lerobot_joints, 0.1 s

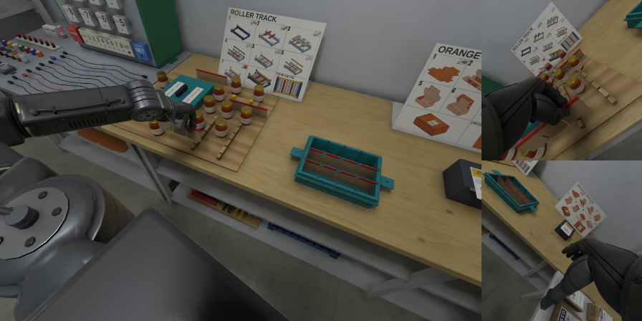R joints 46 121 -54 127 109 -37 -6, 356 -422 243, 0 0 -100, 97 25 0, 81, tips 13 -10 103, 18 89 104, 3 90 105, -11 90 102, -24 88 86. L joints 93 105 -109 124 51 -44 46, 406 451 131, 7 1 -100, -98 -19 -7, 0, tips 13 -35 103, 20 -43 105, 5 -44 105, -9 -34 49, -18 -34 44. Torso joints 722. Base. Head 36 52. Camera 112 45 585, 50 36 -79, 59 -81 0
{"right_j1.pos": 45.9, "right_j2.pos": 121.4, "right_j3.pos": -54.3, "right_j4.pos": 127.4, "right_j5.pos": 108.9, "right_j6.pos": -37.3, "right_j7.pos": -6.2, "right_grip.pos": 100, "right_thumb_x.pos": 12.5, "right_thumb_y.pos": -10.4, "right_thumb_z.pos": 103.3, "right_index_x.pos": 17.7, "right_index_y.pos": 89.0, "right_index_z.pos": 104.3, "right_middle_x.pos": 3.3, "right_middle_y.pos": 89.6, "right_middle_z.pos": 105.3, "right_ring_x.pos": -10.5, "right_ring_y.pos": 89.9, "right_ring_z.pos": 102.2, "right_little_x.pos": -23.7, "right_little_y.pos": 87.8, "right_little_z.pos": 85.8, "left_j1.pos": 92.9, "left_j2.pos": 104.6, "left_j3.pos": -108.8, "left_j4.pos": 123.7, "left_j5.pos": 51.4, "left_j6.pos": -44.1, "left_j7.pos": 46.2, "left_grip.pos": 0, "left_thumb_x.pos": 13.3, "left_thumb_y.pos": -35.0, "left_thumb_z.pos": 103.2, "left_index_x.pos": 20.2, "left_index_y.pos": -43.3, "left_index_z.pos": 105.5, "left_middle_x.pos": 5.4, "left_middle_y.pos": -43.6, "left_middle_z.pos": 104.6, "left_ring_x.pos": -8.6, "left_ring_y.pos": -34.5, "left_ring_z.pos": 48.6, "left_little_x.pos": -18.2, "left_little_y.pos": -34.4, "left_little_z.pos": 43.6, "t1.pos": 721.8, "forward.pos": 0.0, "left.pos": 0.0, "turn_left.pos": 0.0, "pan.pos": 36.2, "tilt.pos": 52.1}

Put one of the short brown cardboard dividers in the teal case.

{"right_j1.pos": 45.9, "right_j2.pos": 121.4, "right_j3.pos": -54.3, "right_j4.pos": 127.4, "right_j5.pos": 108.9, "right_j6.pos": -37.3, "right_j7.pos": -6.2, "right_grip.pos": 100, "right_thumb_x.pos": 12.5, "right_thumb_y.pos": -10.3, "right_thumb_z.pos": 103.3, "right_index_x.pos": 17.8, "right_index_y.pos": 89.0, "right_index_z.pos": 104.3, "right_middle_x.pos": 3.3, "right_middle_y.pos": 89.6, "right_middle_z.pos": 105.3, "right_ring_x.pos": -10.6, "right_ring_y.pos": 89.9, "right_ring_z.pos": 102.2, "right_little_x.pos": -23.7, "right_little_y.pos": 87.8, "right_little_z.pos": 85.8, "left_j1.pos": 93.0, "left_j2.pos": 103.9, "left_j3.pos": -108.9, "left_j4.pos": 123.8, "left_j5.pos": 50.9, "left_j6.pos": -44.1, "left_j7.pos": 46.6, "left_grip.pos": 0, "left_thumb_x.pos": 22.5, "left_thumb_y.pos": -79.3, "left_thumb_z.pos": 63.9, "left_index_x.pos": 11.3, "left_index_y.pos": -15.3, "left_index_z.pos": 87.2, "left_middle_x.pos": 2.5, "left_middle_y.pos": -19.0, "left_middle_z.pos": 86.0, "left_ring_x.pos": -8.7, "left_ring_y.pos": -34.5, "left_ring_z.pos": 48.5, "left_little_x.pos": -17.9, "left_little_y.pos": -34.8, "left_little_z.pos": 42.6, "t1.pos": 721.8, "forward.pos": 0.1, "left.pos": 0.0, "turn_left.pos": 0.0, "pan.pos": 36.2, "tilt.pos": 52.1}
